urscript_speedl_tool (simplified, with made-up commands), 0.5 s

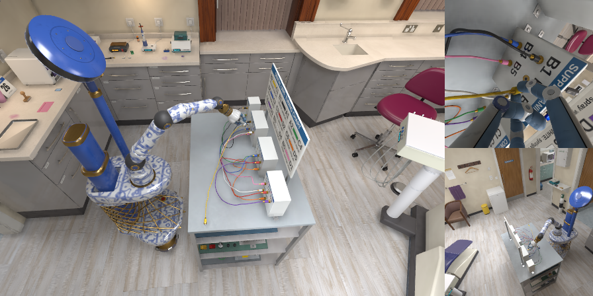R 162 936 1012, 71 70 3, 70 -71 5, 17, tips 0 29 102, 11 -1 145, -11 0 145. Base. Camera 1968, 1 75 66, 100 -2 0

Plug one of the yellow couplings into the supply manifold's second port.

speedl(in_tool([0.012, 0.001, 0.049, -0.01, 0.00, 0.00]), a=5)
rq_move(251)
set_thumb([0.000, 0.000, 0.002])
set_index([0.000, 0.000, 0.000])
set_middle([0.000, 0.000, 0.000])
set_base([0.000, 0.000, 0.000])
